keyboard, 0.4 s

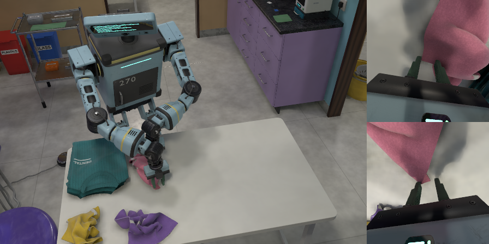R -182 1342 1105, 0 100 -7, 92 3 39, 34. L -208 1343 1282, 1 100 1, -99 1 -16, 34. Base. Camera 2172, -3 65 76, 100 5 0

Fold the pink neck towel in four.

R> f12 w2 i1 q2 j1 L> f12 s2
